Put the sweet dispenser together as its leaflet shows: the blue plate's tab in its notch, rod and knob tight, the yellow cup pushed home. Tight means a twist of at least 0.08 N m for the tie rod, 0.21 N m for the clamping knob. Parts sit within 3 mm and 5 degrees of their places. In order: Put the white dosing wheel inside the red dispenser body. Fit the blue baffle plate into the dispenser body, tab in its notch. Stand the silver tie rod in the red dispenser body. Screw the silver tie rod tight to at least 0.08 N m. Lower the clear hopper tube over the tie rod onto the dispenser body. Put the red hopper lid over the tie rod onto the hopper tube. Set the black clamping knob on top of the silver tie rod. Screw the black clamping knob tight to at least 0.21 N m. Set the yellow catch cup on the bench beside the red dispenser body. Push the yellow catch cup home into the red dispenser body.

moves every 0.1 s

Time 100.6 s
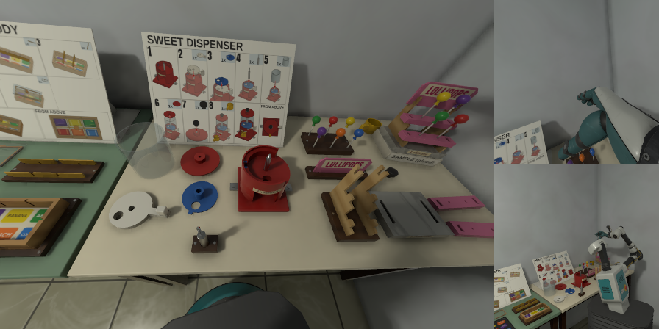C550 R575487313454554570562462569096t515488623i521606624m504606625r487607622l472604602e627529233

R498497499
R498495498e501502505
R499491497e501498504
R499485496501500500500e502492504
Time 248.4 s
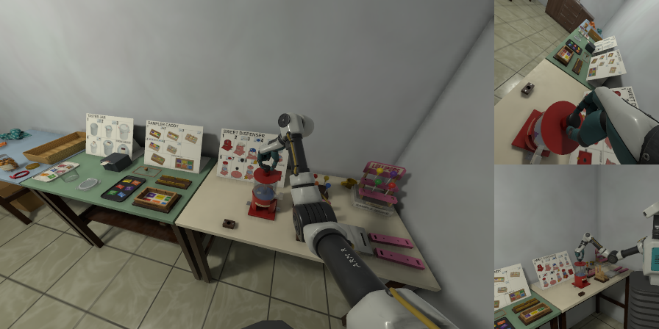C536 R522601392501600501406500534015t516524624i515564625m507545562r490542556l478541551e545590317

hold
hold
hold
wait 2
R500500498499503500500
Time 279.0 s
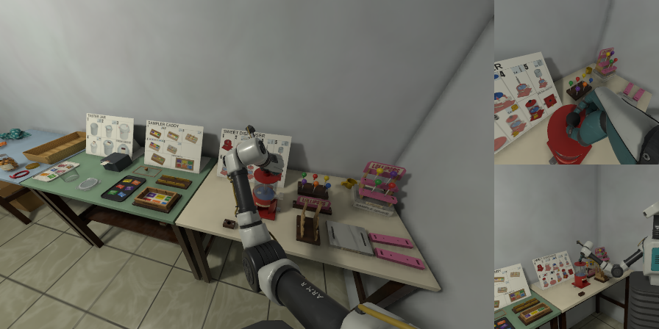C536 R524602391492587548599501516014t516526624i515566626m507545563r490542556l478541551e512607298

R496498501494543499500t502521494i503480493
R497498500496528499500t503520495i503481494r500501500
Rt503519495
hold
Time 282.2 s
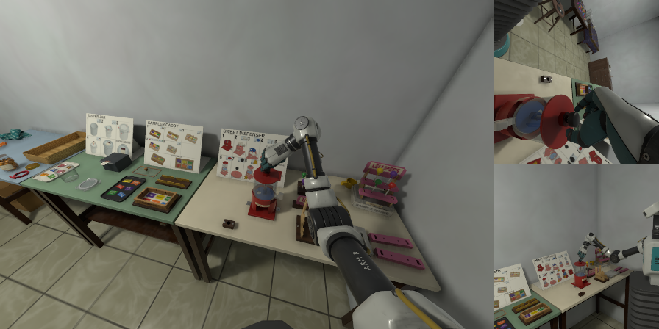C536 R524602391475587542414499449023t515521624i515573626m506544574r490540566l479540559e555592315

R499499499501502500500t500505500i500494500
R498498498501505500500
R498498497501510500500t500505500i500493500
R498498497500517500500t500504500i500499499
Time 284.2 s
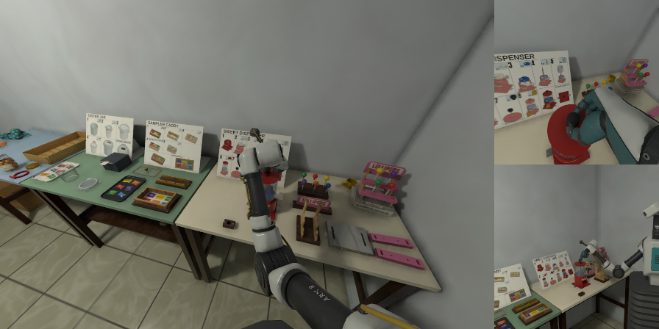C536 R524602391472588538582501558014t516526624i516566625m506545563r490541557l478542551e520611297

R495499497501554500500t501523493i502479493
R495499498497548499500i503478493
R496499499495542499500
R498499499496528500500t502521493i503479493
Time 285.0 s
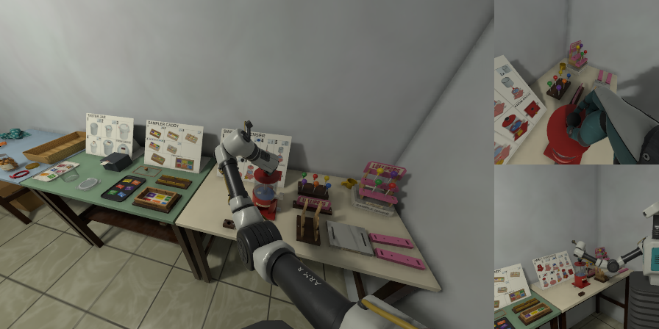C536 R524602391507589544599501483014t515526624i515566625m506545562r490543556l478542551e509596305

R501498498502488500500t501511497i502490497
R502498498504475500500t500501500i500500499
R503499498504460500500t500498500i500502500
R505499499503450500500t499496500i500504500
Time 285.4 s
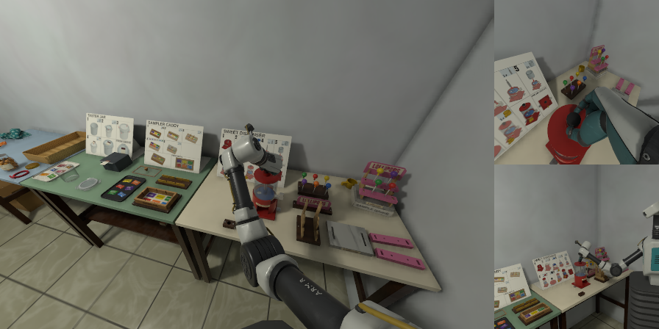C536 R524602391489588546598501521018t515524624i515568625m506545562r490543556l478542551e511604299

R505498500500444499500t499495500i500506500m500499503r500499502l500499501
R503496502496444497500m500498507r501497503l501498505
R501496504492443491500t500499500i500502500m500498507r500498506l500499503
R498496504491442486500m500500506r500499504l501499505
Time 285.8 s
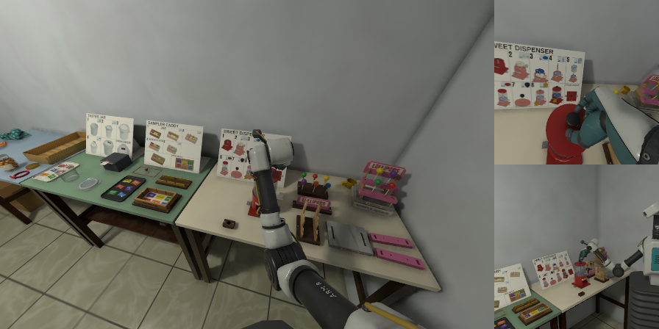C536 R524602392468591526564500577023t515520624i515573625m506543569r490540560l478540554e526611299

R497496503492442480500m500501505l501499504
R495496502494443476500r500500502
R494497500499444473500r500500502l500499502
R494498498504445473500m500500501r500500502
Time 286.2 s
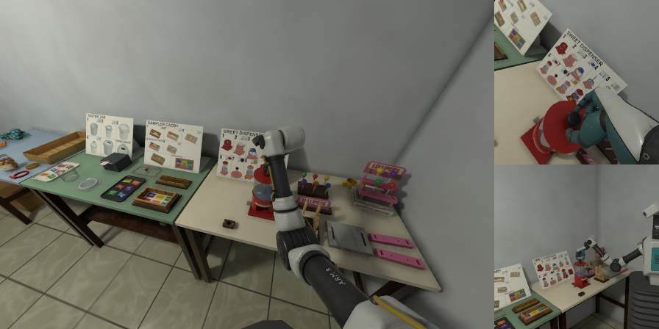C536 R523602392493600499481500598023t515520624i515573625m507544573r490540564l479539559e534605307

R495498496510445474500r500500502l500500501
R497499495514444475500r500500502
R498499494518444480500
R500500494520443485500
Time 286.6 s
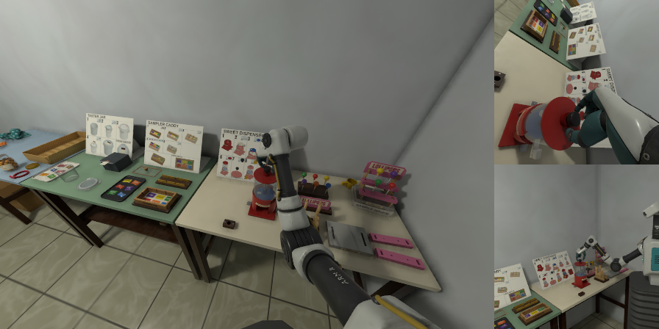C536 R523602391517596524418500558023t515520624i515573625m507543574r490540566l478539559e537604308

R502500495519442491500
R504500496516441495500
R505499497511443499500
R505498499506446501500
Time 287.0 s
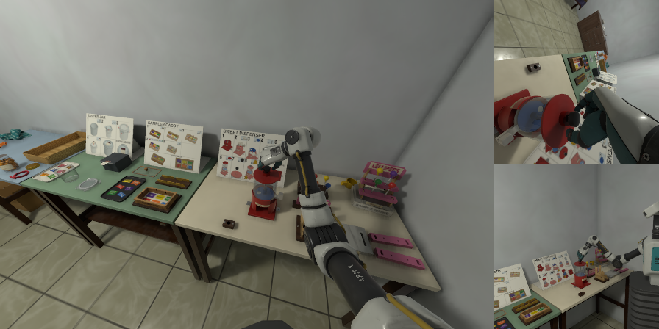C536 R524602391493588548401501483023t515520624i515573625m507543574r490540566l478539559e553602309

R504498500502453501500
R501498500500470501500
hold
hold
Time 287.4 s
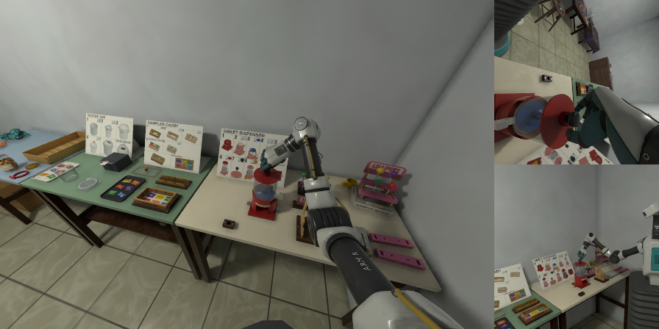C536 R524602391475587543414500450023t515520624i515573625m507543574r490540566l478539559e555592315

R500497497500500500500
R500498498
Rt500501500i500499500
R499499499500501500500t500511500i500489500
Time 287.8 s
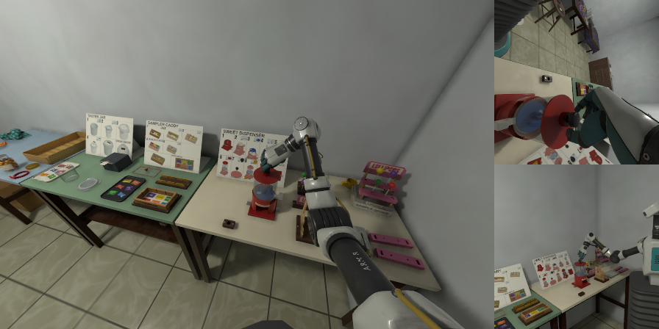C536 R524602391475587542414500450021t515521624i515572625m507543574r490540566l478539559e555592315

R499498499500503500500t501512498i501489498m500500499r500500499
R499498498501508500500t500504500i500499500m500500501r500500501
R499498498501513500500t501510497i502487497m499500500r500501500
R498498498500527500500t503526491i505471490m500500497r500501498l501500498
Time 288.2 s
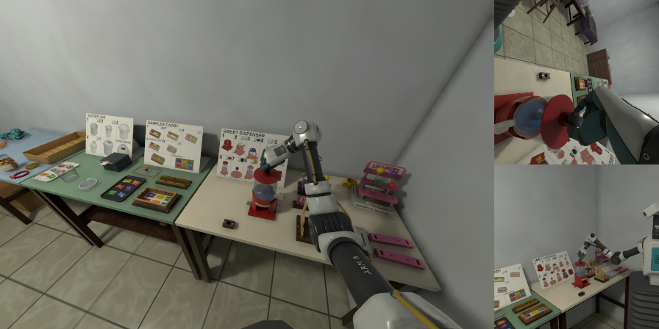C536 R524602391479587545409500458014t515527624i515569625m506543574r490540566l478539559e556595313

R496498499497544499500t505540481i508458479r500500497
R495498499493556500500t505540481i506457477m500500497r500500497l501500497
R495498501488560501500m500500497r500500497
R496497504484561505500m500500497r500500497l501500498
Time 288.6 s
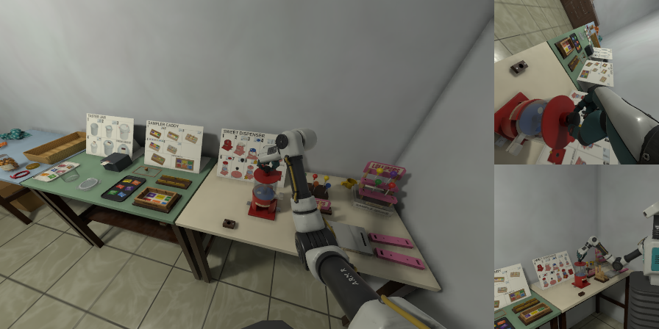C536 R523602391512592536406499533011t514529624i516568625m506544569r490540562l479539556e547605307

R499497505480560510500t506537482i507459479m500500497r500500497l500500498
R502497505481559516500t506536483i507461480m500500497r500500497l500500498
R504497504483558521500t505535484i506462482m500500497l500500498
R506498503487557525500t505534485i507463483m500500497r500501497l500501498
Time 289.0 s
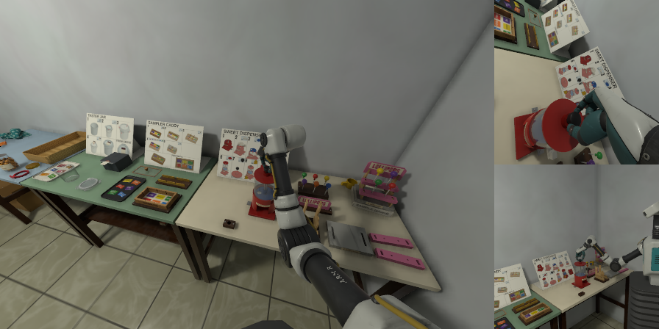C536 R524602392504600503458499591012t516529624i515567625m506544565r490540559l479539553e536604308

R507499501492557528500t504533486i507464484m500501498l500501498
R507499498497557528500t503532486i506465484m500501498
R506500496502558527500t501532487i506466485r499501499l500501499
R505500494507559523500t500531487i506467486
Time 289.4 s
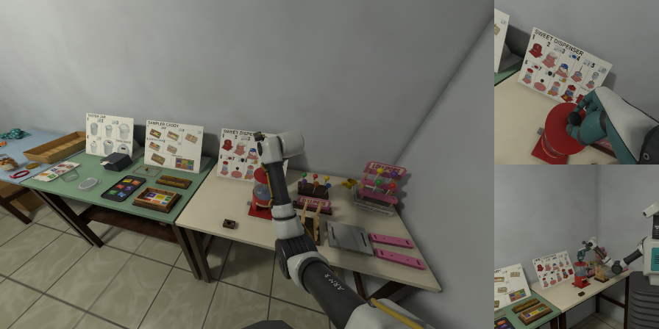C536 R524602392470595511534500594013t517528624i517567625m506545563r490541557l478541551e534608304

R502500493510561518500r500502499l500501499
R500500493509561512500
R499500494506559506500
R498499495503557502500
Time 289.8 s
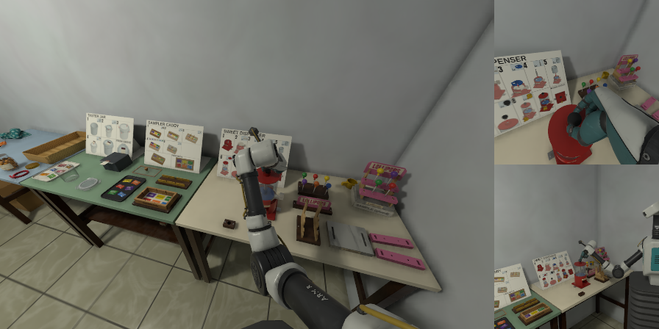C536 R524602391479587544592501540013t516527624i516566625m506545563r490543556l478542551e518610296

R497499496498552499500
R497499497495547499500t503532488i505469487
R498498497495534499500
R499498497497518499500
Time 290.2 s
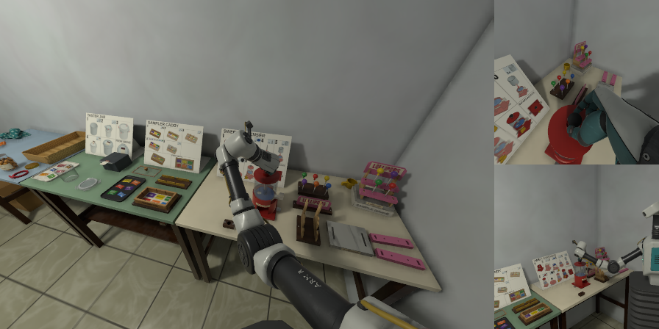C536 R524602391506589545599501486013t515526624i515565625m506545563r490543556l478542551e509598303

R500499496t504531488i505471488
Rt504530488i505472488
Rt504530489i504473489
R501498498500497500500t501521493i500479492
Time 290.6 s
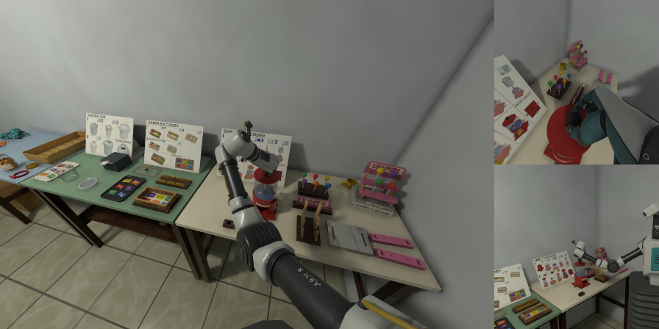C536 R524602391507589544599501484013t516527624i520565626m506545563r490543556l478542551e509597304

R502498498503487500500t500506499i499493498
R503498497506475500500t499499500i499501500
R504499497506461500500t500497500i501504500
R505499498506451501500t498495499i500506500m500500501
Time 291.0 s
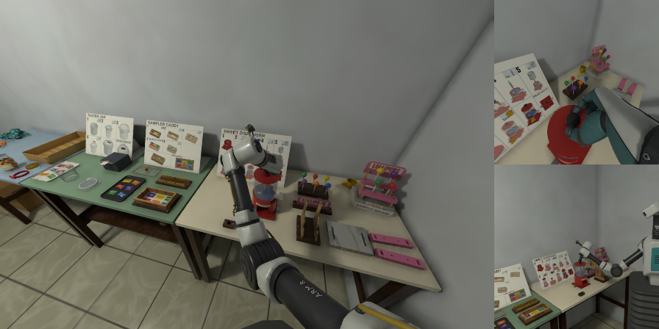C536 R524602391487586549597501522018t517523624i518568625m506545563r490543556l478542551e511606298

R505499500503448500500t498495500i499507500m500499505r500499502l500499501
R504498502500449498500t499497500i498503500m500500506r500498506l501498505
R502498503496448495500t499500500i498501500m500500506r500498505l500499504
R500497504494445491500t500501500m500500506r500497504l501499506
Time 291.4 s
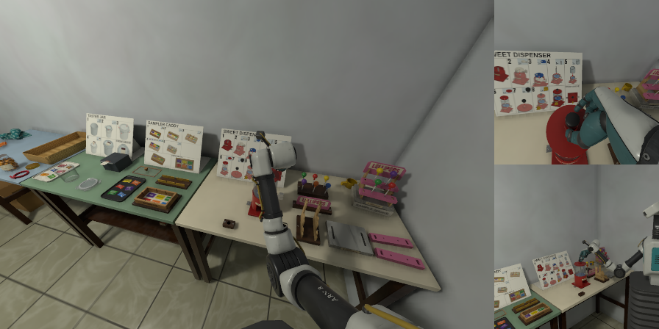C536 R524602392462588528559500581024t515520624i516573625m506544570r490541561l478540555e528614297

R498496503493444486500i499500500m500499505r500498503
R497496503494444482500t500501500r500499503l501499504
R495497502498445479500m500500502l500500502
R495497500502446477500l500500501
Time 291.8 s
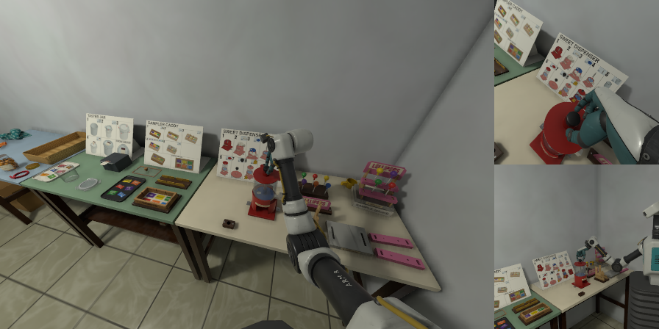C536 R524602392477597498487499599023t515520624i515573625m506543574r490539564l479539559e541606306

R494497498507446476500r500501501
R495497497512446476500
R496499496516446479500r500501501
R498499495518446483500
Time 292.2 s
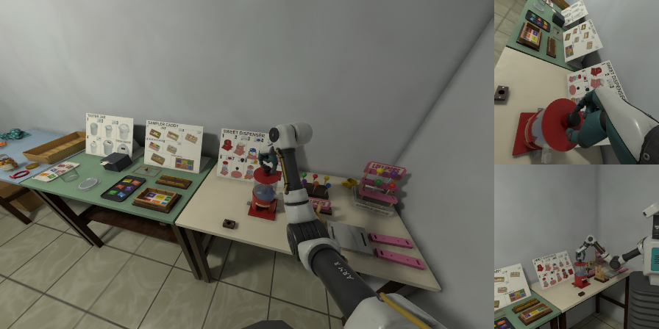C536 R523602391507599509424499565023t515521624i515573625m506543574r491540565l479539559e542601310

R500499494519445488500
R501499495518443493500
R502499496513454497500
R501499498507475499500
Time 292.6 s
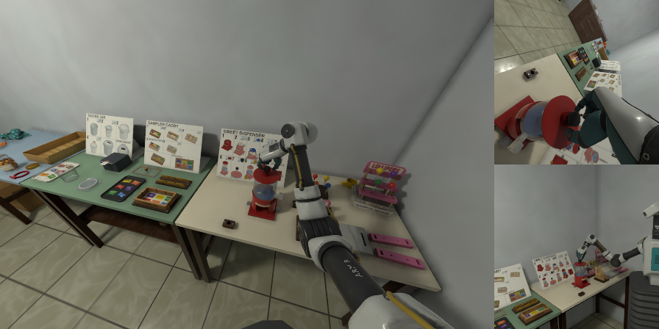C536 R523602391502595532400500507023t515521624i515573625m506543574r491540566l479539559e549599312

R500499499502491500500
R498498499
hold
hold
hold
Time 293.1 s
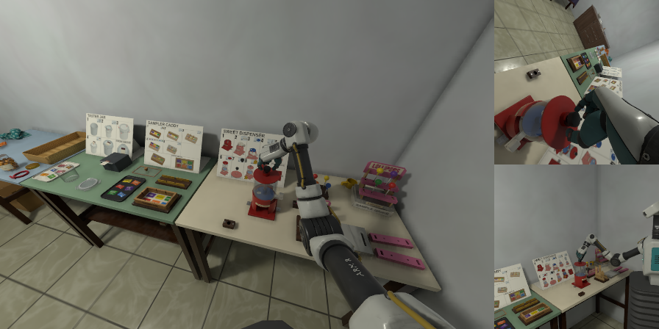C536 R523602391500594534400500499023t515521624i515573625m506543574r491540566l479539559e550598312

R500498498500503500500t500511500i500489500
R500498498500505500500t501510498i501490498m500500499l500500499
R499498498500510500500t500503500i500499500m499500500l500500501
R499498499500516500500t500505499i501490498l501500500
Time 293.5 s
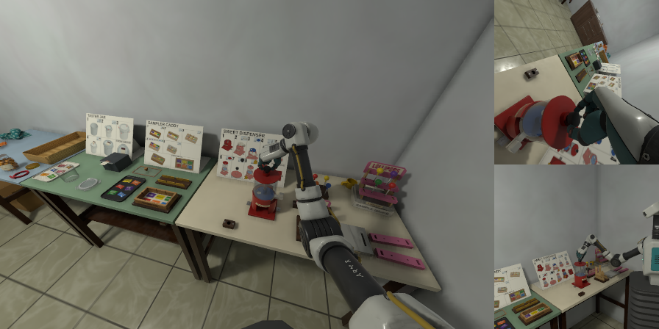C536 R524602391501594534400500504014t515527624i515570626m506543574r491540566l479539559e550599311

R498498499500525500500t502521494i504473492m500500498r500500498l500500498
R498499500500533499500t505536485i507460482m501500497r500500497
R498499500500538499500t506541480i507457477m501500497l501500497
R499499500501539499500m500500497r500500497l501501497
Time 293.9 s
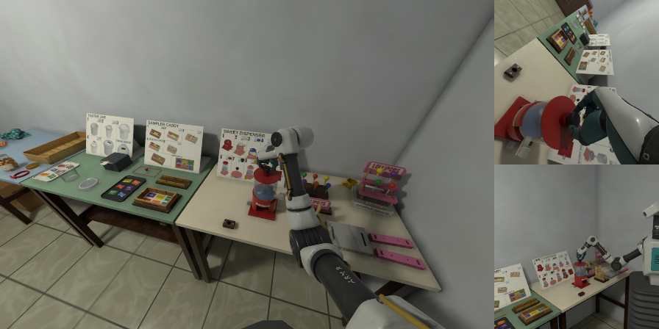C536 R523602391513594531408500539012t513528624i516567625m507543572r491540563l479539557e542605308

R499498501501539499500t508541480i507459479m500500497
R500498501500537499500t509539481m500500497r499500497l500500498
R500498501500530499500t510538482i506461481m500500497r499500497l500500498
R501498500500521499500t510536484i506463483m500500497l500500498
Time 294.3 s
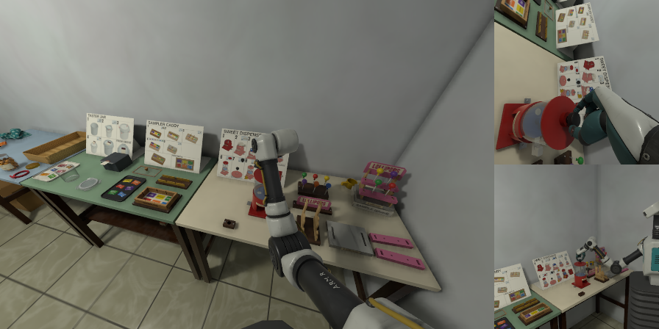C536 R523602391527594520441500581012t512528624i516567625m507544567r490540560l479540554e529607305

R502498500500515499500t509534485i505465484m500500497r500501497l500501498
R502498500500513499500t509532486i505467486m500500497l500501498
R502498500500513498500t509531487i505468487m500501498
R502498500500514498500t509530488i504470488m500501498r500501499l500501499
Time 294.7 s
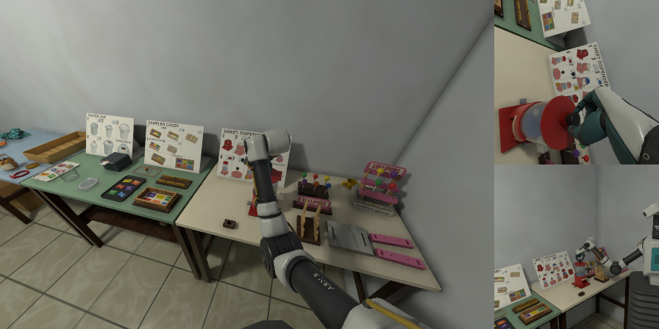C536 R523602391530594514457500590012t513528624i516567625m507544564r490541557l478541552e524606304

R502498500500514499500m500501499
R502498500500514499500t509529489r500502499
R501499499500513499500t509531487i502469487
R501499499500513499500t509533486i502467486
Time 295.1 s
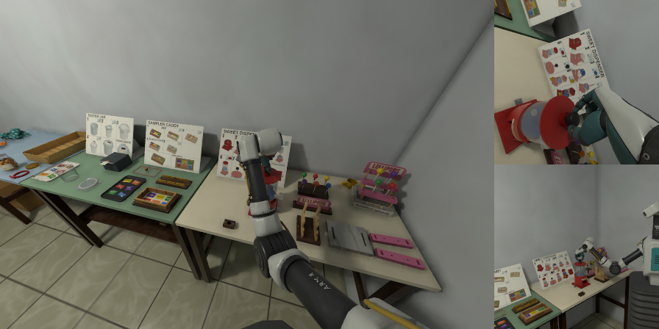C536 R523602392533594509474500597013t513528624i519567625m507545563r490543556l478542551e519604303

R499498499500500500500t510534485i503466485
hold
Ri505467486
hold
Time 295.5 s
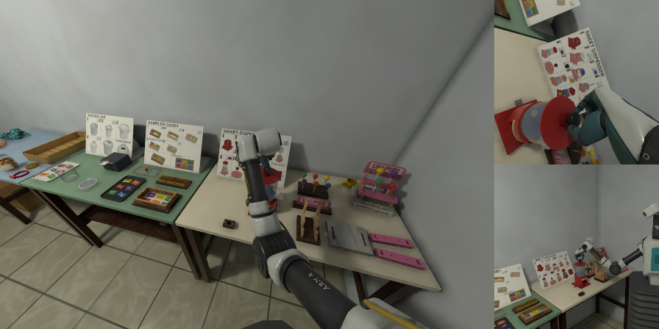C536 R523602392532594509474500596013t514528624i515567625m507545563r490543556l478542551e519604303

hold
R500498499500506499500
R500498499500511499500
R501499499500515499500
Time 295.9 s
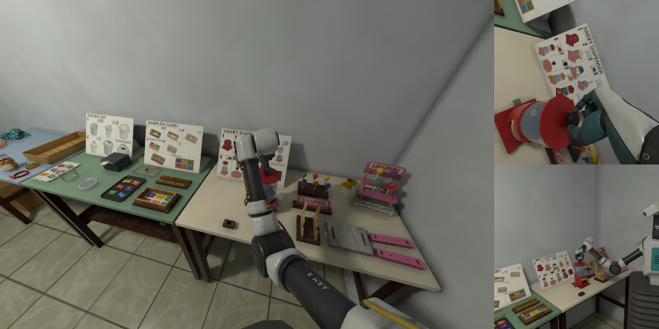C536 R523602392533594507478500598013t515528624i518567626m507545563r490543556l478542551e518603304

R501499499500515499500
R501498499500510500500
R501498499500505500500
hold
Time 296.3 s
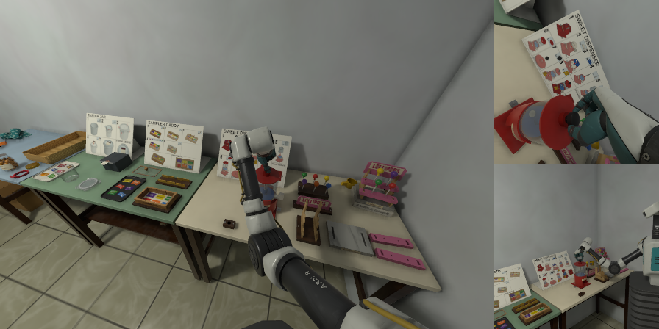C536 R523602392534594502493500600013t514528624i518567626m507545563r490543556l478542551e516602304

Rt510534485i503466485
hold
R501499498500504499500
R502498499500509499500t511534486i504467486
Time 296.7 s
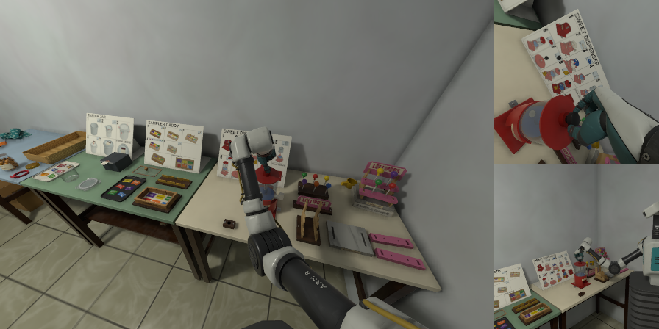C536 R523602392534594502495500600013t514528624i517567625m507545563r490543556l478542551e516602304

R502498499500514500500
R502498499500516500500
R501498499500513500500t510532486i504469487
R501498499500508499500
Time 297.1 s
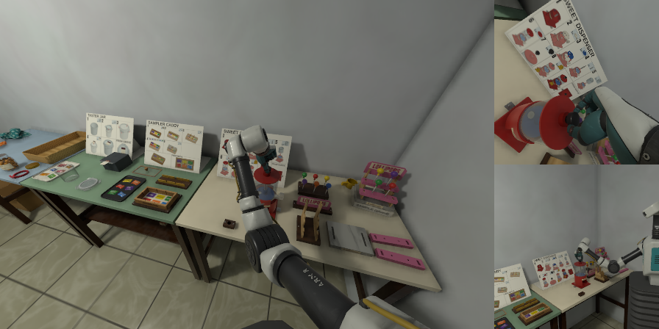C536 R523602392534594496512500599013t515528624i517567625m507545563r490543556l478542551e514599305

hold
R501499498t510534486i503468487
Rt510535485i503467486
R501499498500502500500
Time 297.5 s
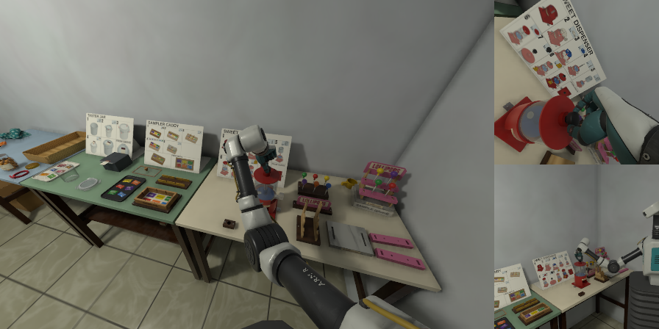C536 R523602392534594495515500599013t515528624i518567625m507545563r490543556l478542551e514599305

R501499499500506500500
R501499499500512500500t511534485
R502499499500516500500
R502499499500515500500
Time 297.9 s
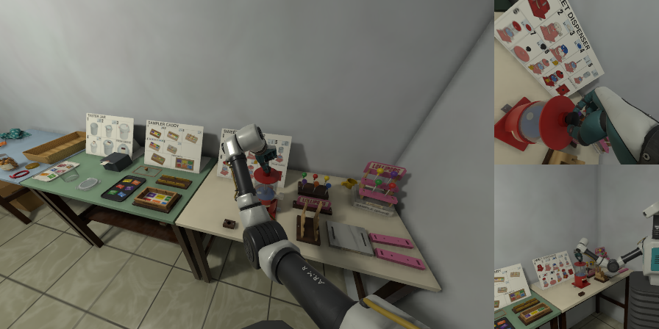C536 R523602392533594491526500596013t515528624i517567625m507545563r490543556l478542551e513597306

R501499499499511500500
hold
R501499498t511533486i503468487
hold
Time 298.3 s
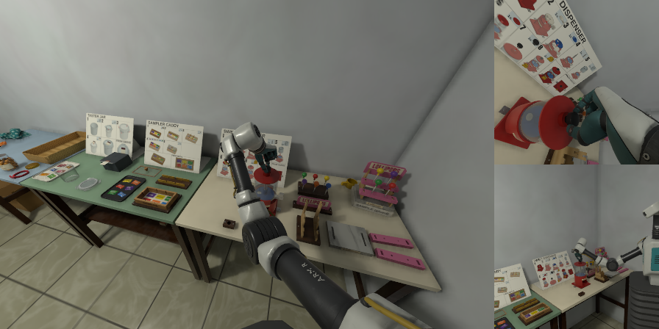C536 R523602392532594488535500594013t516528624i517566625m507545563r490543556l478542551e512595307

hold
R501498497501489501500t505518495i500483495
R501498496501476503500t499500500i499500500
R501498496500462504500t499498500i500502500
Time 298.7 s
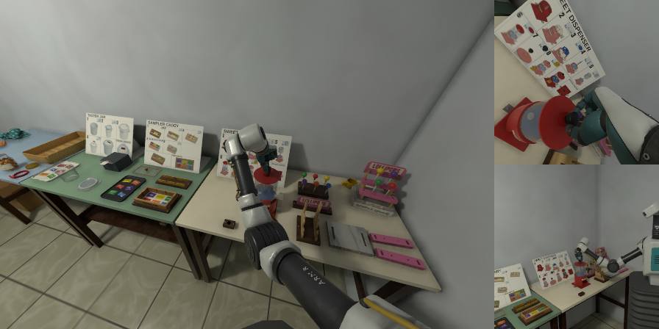C536 R523602392532595493521500598014t518527624i517568626m507545563r490543556l478542551e514598306

R502499496500453504500t499496500i501503500
R501499496500448504500t498493500i500505500m500499503r500499502l500499501
R500498496499447504500i499505499m500499506r500497503l500500503
R499497497498448504500t499497500i498504499m500500506r500498506l500499503
